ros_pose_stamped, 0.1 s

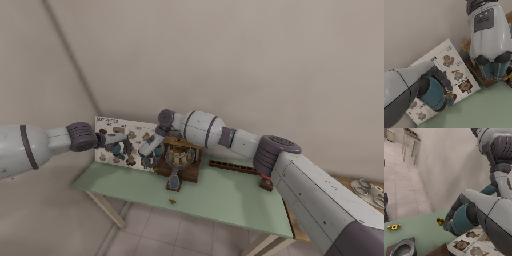R 568 255 171, -8 4 -100, -62 78 8, 0, tips 21 49 153, 25 68 155, 9 56 79. L 592 408 195, 1 0 -100, -99 10 -1, 14, tips 22 -41 153, 34 -75 155, 9 -76 154. Base. Head 6 38. Camera 156 9 745, 78 8 -62, 11 -99 0
right_pose: {position: {x: 0.5676, y: 0.2551, z: 0.1706}, orientation: {x: 0.331, y: -0.943, z: -0.033, w: 0.031}}
right_gripper: {position: 0.0000}
right_thumb: {thumb_x: 0.0210, thumb_y: 0.0489, thumb_z: 0.1530}
right_index: {index_x: 0.0247, index_y: 0.0685, index_z: 0.1551}
right_middle: {middle_x: 0.0088, middle_y: 0.0557, middle_z: 0.0793}
left_pose: {position: {x: 0.5920, y: 0.4078, z: 0.1953}, orientation: {x: -0.670, y: 0.742, z: -0.003, w: 0.002}}
left_gripper: {position: 0.0138}
left_thumb: {thumb_x: 0.0216, thumb_y: -0.0412, thumb_z: 0.1530}
left_index: {index_x: 0.0336, index_y: -0.0752, index_z: 0.1545}
left_middle: {middle_x: 0.0087, middle_y: -0.0756, middle_z: 0.1545}
base: {forward: 0.0000, left: 0.0000, turn_left: 0.000}
head: {pan: 0.106, tilt: 0.667}

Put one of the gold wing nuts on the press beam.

right_pose: {position: {x: 0.6145, y: 0.2513, z: 0.2196}, orientation: {x: 0.226, y: -0.973, z: -0.037, w: 0.027}}
right_thumb: {thumb_x: 0.0230, thumb_y: 0.0569, thumb_z: 0.1510}
right_index: {index_x: 0.0257, index_y: 0.0605, index_z: 0.1522}
right_middle: {middle_x: 0.0089, middle_y: 0.0557, middle_z: 0.0792}
left_pose: {position: {x: 0.5921, y: 0.4080, z: 0.1955}, orientation: {x: -0.670, y: 0.742, z: -0.003, w: 0.002}}
left_gripper: {position: 0.0139}
left_thumb: {thumb_x: 0.0215, thumb_y: -0.0410, thumb_z: 0.1531}
base: {forward: -0.0001, left: 0.0002, turn_left: 0.000}
